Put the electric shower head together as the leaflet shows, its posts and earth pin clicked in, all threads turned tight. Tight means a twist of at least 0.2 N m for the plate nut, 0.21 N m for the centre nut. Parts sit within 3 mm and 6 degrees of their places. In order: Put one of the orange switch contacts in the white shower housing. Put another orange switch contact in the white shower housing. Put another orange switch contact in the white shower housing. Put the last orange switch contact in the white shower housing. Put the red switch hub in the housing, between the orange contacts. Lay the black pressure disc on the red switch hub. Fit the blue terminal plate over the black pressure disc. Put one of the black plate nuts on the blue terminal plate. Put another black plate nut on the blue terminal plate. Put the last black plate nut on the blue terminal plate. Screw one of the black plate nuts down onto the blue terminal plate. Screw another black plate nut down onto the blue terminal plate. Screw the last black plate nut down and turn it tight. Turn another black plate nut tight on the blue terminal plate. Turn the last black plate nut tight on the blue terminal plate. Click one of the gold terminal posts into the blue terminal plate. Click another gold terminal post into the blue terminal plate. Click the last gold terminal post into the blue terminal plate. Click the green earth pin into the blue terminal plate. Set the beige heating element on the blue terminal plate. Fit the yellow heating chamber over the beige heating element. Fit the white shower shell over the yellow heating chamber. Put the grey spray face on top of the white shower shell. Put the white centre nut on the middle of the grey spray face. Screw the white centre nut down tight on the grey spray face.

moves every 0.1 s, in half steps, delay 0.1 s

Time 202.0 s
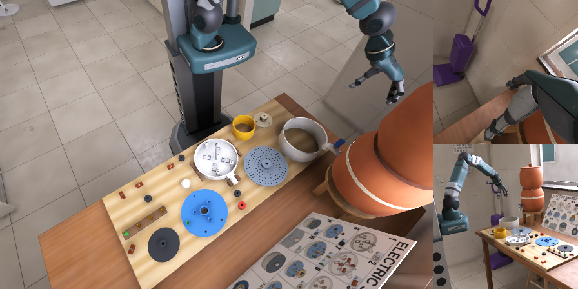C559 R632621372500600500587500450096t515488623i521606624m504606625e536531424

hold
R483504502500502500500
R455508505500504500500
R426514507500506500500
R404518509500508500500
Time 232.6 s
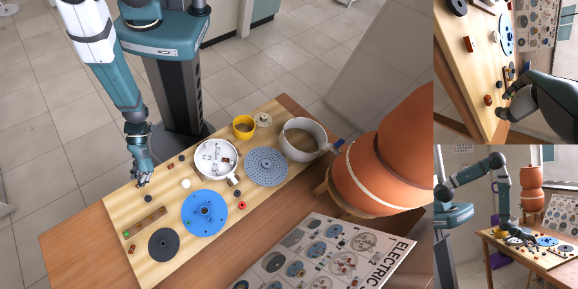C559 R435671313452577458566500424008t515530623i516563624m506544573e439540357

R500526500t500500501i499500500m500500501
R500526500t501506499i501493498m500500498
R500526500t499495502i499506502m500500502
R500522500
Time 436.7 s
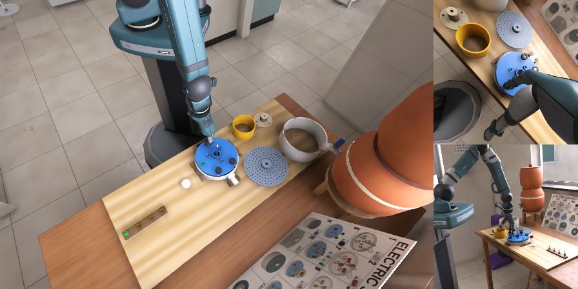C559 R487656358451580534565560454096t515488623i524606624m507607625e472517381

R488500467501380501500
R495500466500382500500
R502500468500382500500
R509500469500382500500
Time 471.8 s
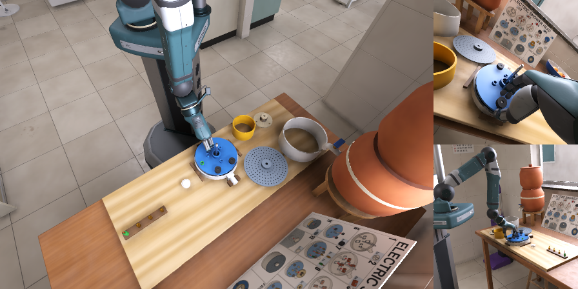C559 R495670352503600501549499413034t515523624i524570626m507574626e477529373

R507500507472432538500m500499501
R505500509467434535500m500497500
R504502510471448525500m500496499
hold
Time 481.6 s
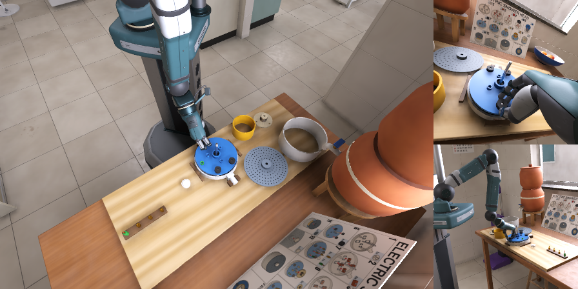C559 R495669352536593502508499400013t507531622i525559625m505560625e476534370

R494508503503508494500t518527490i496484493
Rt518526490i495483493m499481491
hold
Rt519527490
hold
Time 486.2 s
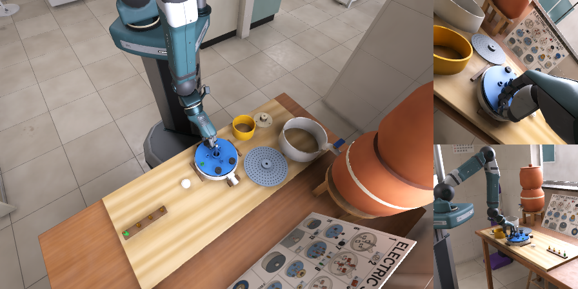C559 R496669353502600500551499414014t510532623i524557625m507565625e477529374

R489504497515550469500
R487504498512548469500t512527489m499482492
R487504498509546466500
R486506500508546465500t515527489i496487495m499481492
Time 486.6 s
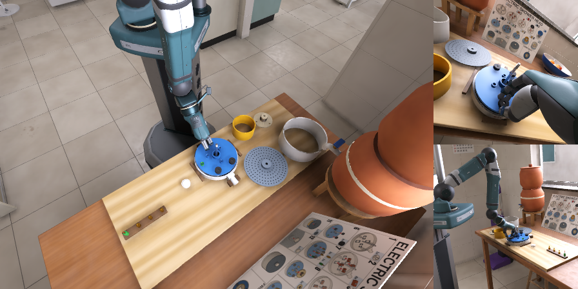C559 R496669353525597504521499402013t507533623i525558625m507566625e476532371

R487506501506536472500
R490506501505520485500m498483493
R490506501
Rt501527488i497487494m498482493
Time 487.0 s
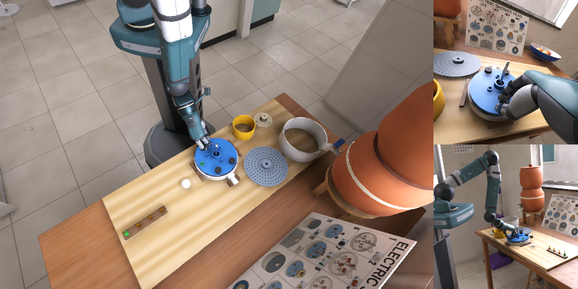C559 R496669352538592501506498400005t523539622i523555624m506564625e477535369

hold
Rt494511496i498490496
Rt494511495
Rt495508497i498493497m499488496
Rt492495501i500502499m500496498
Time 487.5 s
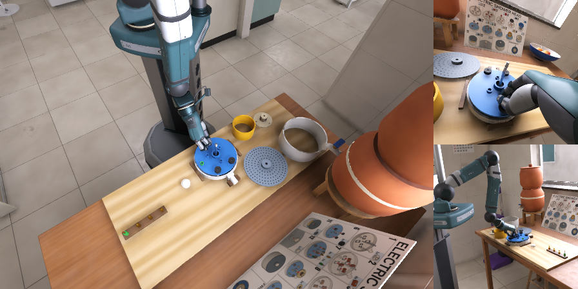C559 R496669352538592501506499400000t526549618i523554624m506561624e476535369

Rt490480505i501512501m500506501
Rt489474506i501515501m500510501
Rt487471506m500510501
Rt486472505
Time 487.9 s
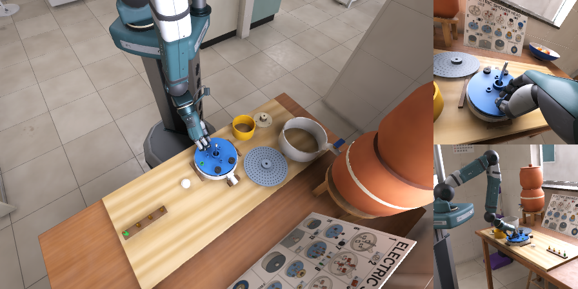C559 R495669353538592502505500400022t521532623i524568625m506569625e476535369

Rt488481502m500502500
Rt499499500m499502502
Rt502506500
Rt504508500
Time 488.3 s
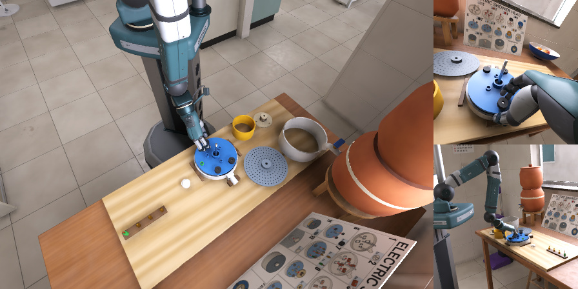C559 R495669353538592501505499400035t513519625i524570625m507569624e476535369

Rm499503502
hold
Rm499504503
R500490500501500501500
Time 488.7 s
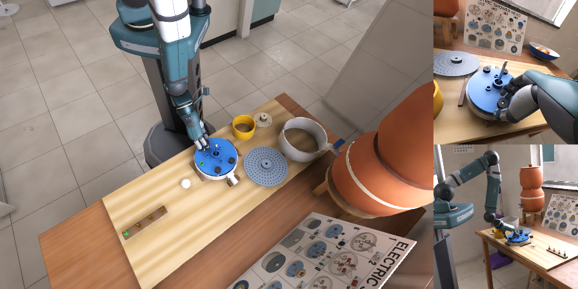C559 R495669353538592501505499400031t515523625i524570625m506569624e476535369

R501464499500496503500m499505503
R510426493496488510500m500502501
R520392489490472518500m501499499
R543394473481450532500m501498498
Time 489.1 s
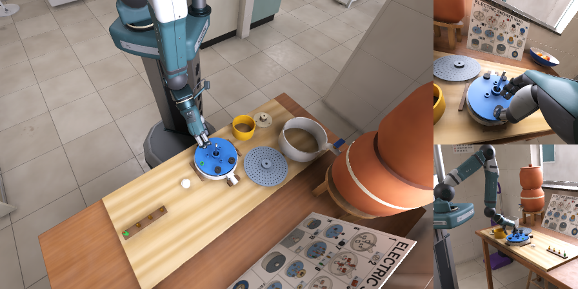C559 R496655351531595501516496401033t515523625i524570625m506573627e472519379

R575424448473426547500
R596472430468412556500m500499499
R602516427463410557500
R583554445468424547500
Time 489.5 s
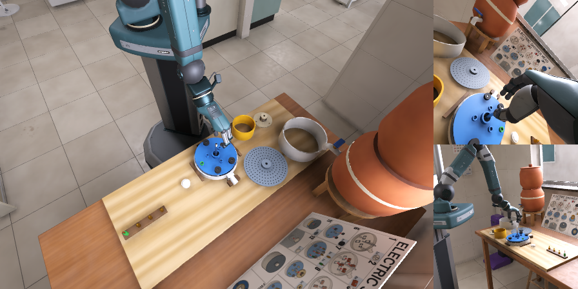C559 R512648338496599486570493429032t515523625i524570625m507571625e474514386

R550582471478446532500
R523584489485468519500
R511566497490480510500
R506538500493490504500
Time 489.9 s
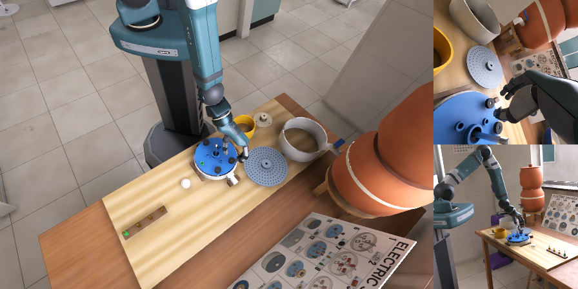C559 R519663333485595472588500453032t515523625i524570625m506571625e483528379

R501516501
hold
R500502503500500500500
hold
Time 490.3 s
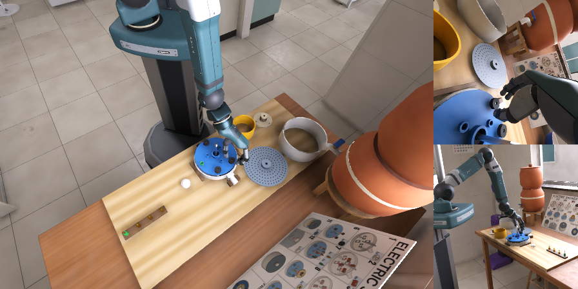C559 R519665333485594470589500454032t515523625i524570625m506571625e484530378

hold
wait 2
R499506501
R498512504
R500518503
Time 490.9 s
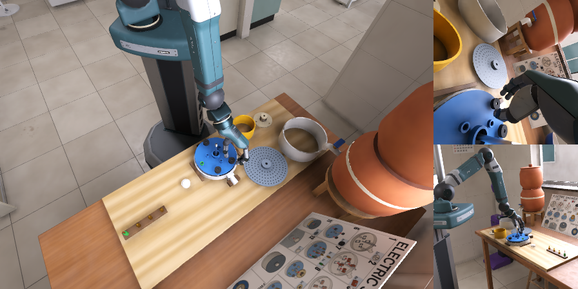C559 R519666333485594470589500454032t515523625i524570625m506571625e485531378

R500520503
R500514500
R500504500
hold
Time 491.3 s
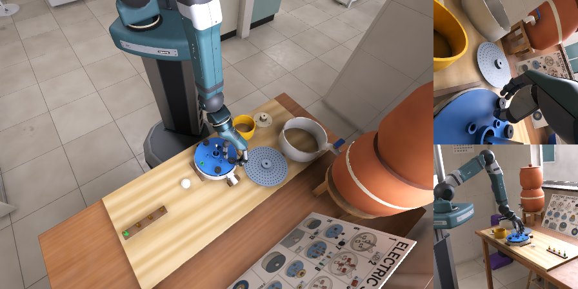C559 R519669334485594470589500454032t515523625i524570625m506571625e486533377

hold
Rt500506500i500495500m500495500
hold
Rt500506500i500495500m500495500
Rt500505500i500495500m500495500
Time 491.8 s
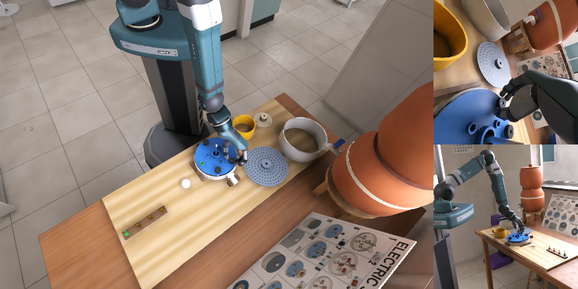C559 R519669334485594470589500454023t515528625i524566625m506566625e486533377

Rt500500499i500495500m500495500
Ri500495500m499500500
Rt500508498i499497499m500497499
Rt502521494i499493497m500492496
Rt502525492i498491496m500490495
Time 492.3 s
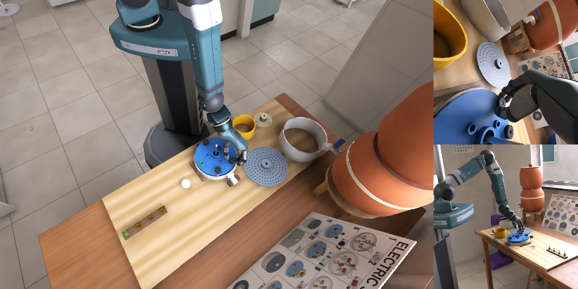C559 R519669334485594470589500454018t515529624i524562626m506563625e486533377

hold
R500500500501502499500i498490497m499490496
R500498497513516493500t502523492
R500498494523532486500t502524492i498489497
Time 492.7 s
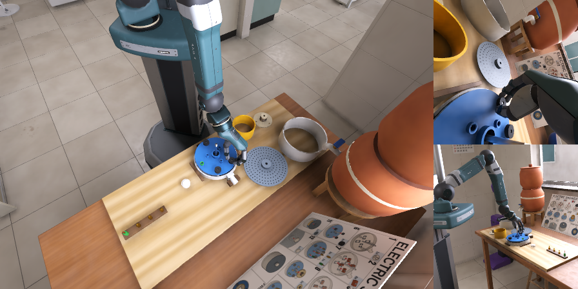C559 R519669334485595474587500450016t515531624i524562625m506563625e485533377

R499498493524540482500t503524491i498489496m500489495
R497498494525542479500t505526490i498488496m500488495
R494498494523544478500t507529488i498487495m500486494
R494498494520544478500t508530488i498487495m499485494
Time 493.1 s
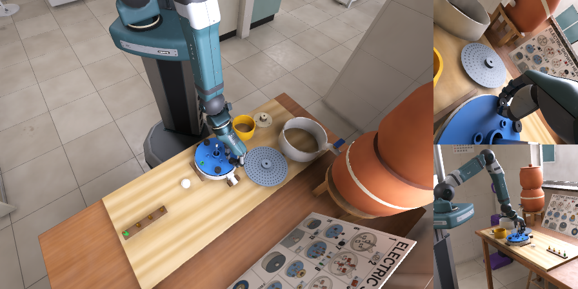C559 R519669333495600495568500427015t511532624i524561625m507564625e484532376

R493498496518544475500t509530488
R492500497516544473500
R492500497515544472500t511530487
R490500498513544471500
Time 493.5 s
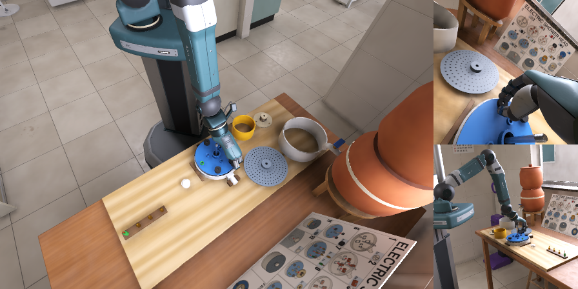C559 R519669333514599506542499409015t510532624i524560625m506564625e482533374

R490502498512542469500
R490502498508538470500t510529488m499483493
R490502498506524480500
hold
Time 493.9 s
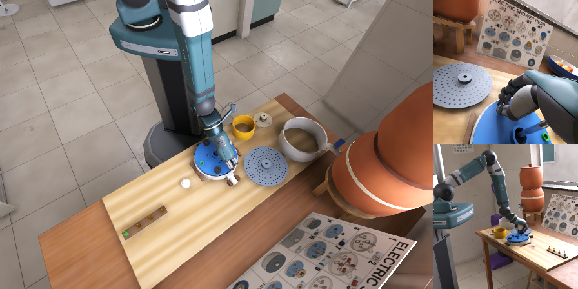C559 R519668333534594506518499402013t514533624i524557623m506565625e482534373

R496506498501502499500i498493497m500482492
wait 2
Rt506522492i498495498m499486494
Rt502508498i499498499m499495498
Rt500499500i500501500m500501500
Rt500497500i500503500m500503500
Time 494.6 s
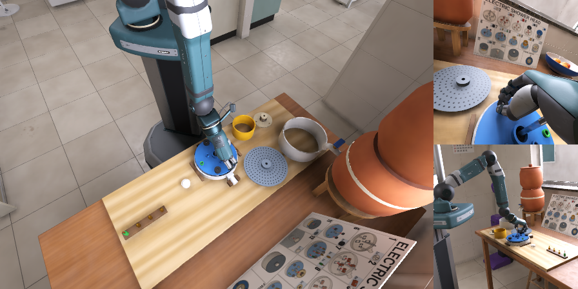C559 R519668333536593505517499401014t513532624i524557623m506566625e482535373

Rt501496500i500506501m500505500
Rt502491500i501512502m500507500
Rt501493500i501515503m500504500
R499504499t501496500i500516502m500499500
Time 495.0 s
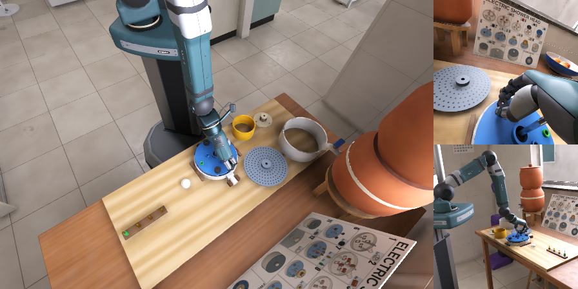C559 R518669333535593506516500401028t515525624i524564624m507572625e482535373

R500500500498494504500i499506501
R503500500494474522500i499499500
R508498500488450539500i500496500
R511498500482436548500
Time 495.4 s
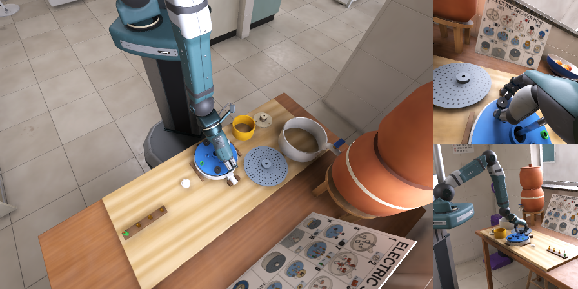C559 R518669333525597506529499404033t515523624i524572626m507570625e482533374

R510498504476432545500
R507500507472430540500
R507500507467432537500
R505500509461432532500
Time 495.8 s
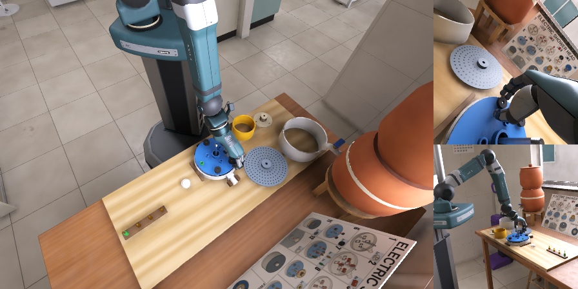C559 R519669333493599492571499430032t515523624i524570625m507570625e484532376

R503502509460438527500
R501502507473460518500
hold
hold
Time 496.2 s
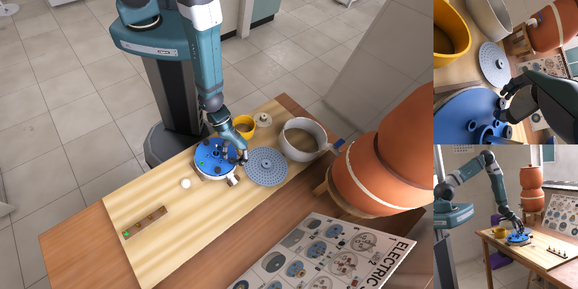C559 R519669334484592465592500460032t515523624i524570625m507570625e486533377

hold
Rt500504500i500495500m500495500
hold
Rt500504500i500494500m500495500
Rt500504500i500494500m500495500
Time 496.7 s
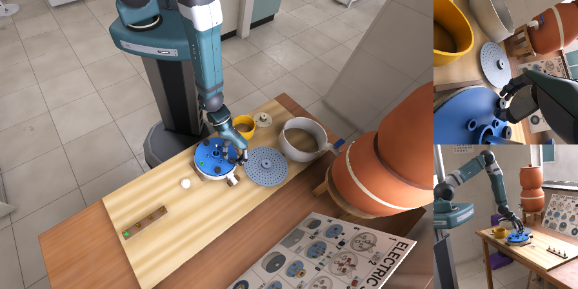C559 R519669334484592465591500460025t515526624i524566626m507566625e486533377

Rt500504500i500494500m500495500
Rt500504500i500494500m500499500
Rt500505499i499497499m500497499
Rt501517495i498492497m499491496
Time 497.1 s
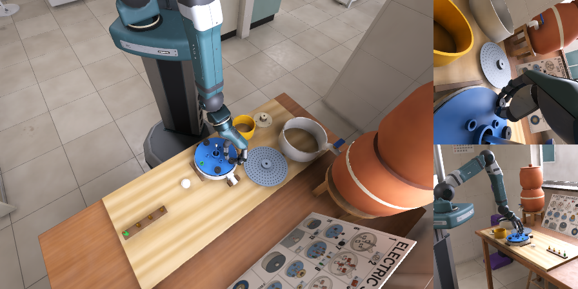C559 R519669334484592465591500459019t515529624i524561626m507563626e486533377

Rt502522493i498490496m499488495
hold
R499500499507508496500t502521493i498489496m499488495
R499500496520526489500t501521493
R499498493527538482500
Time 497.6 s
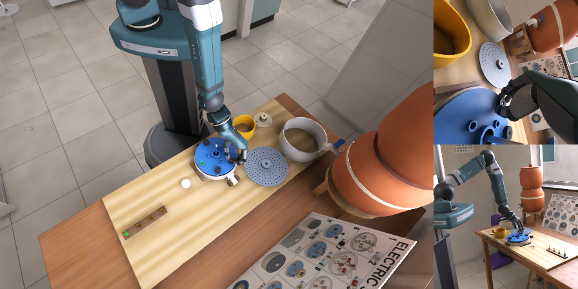C559 R519669334485595472588500452016t515530624i524560625m506563625e485533377

R496498493527544479500t502523492i498488496m500486494
R496500493526546478500t504527489i497487495m500485493
R493500493525548477500t505529488i497487495m500483492
R492500494523548475500
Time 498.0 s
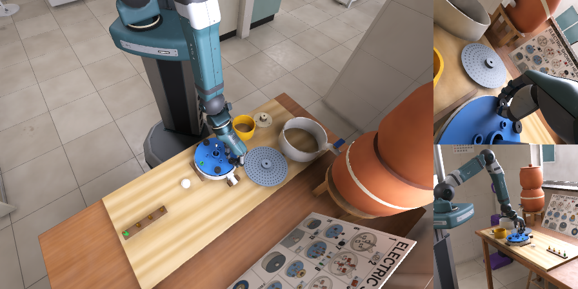C559 R519669334495600495568499427015t511531624i524558625m507563625e484532376

R492500494520548475500t508529488
R490500496518548472500t510529488m498482492
R490500498515546469500
R490502498513546468500
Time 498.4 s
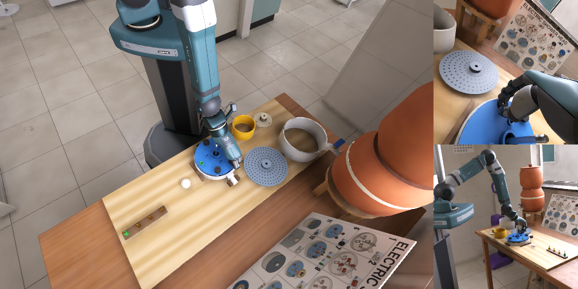C559 R519669333516599506540500408014t508532623i524558625m507564625e482533374

R489502500512544466500t515528489i497487495m498481492
R489502500508536473500
R492502500503518486500
R494504500502506496500t518528488m497479490
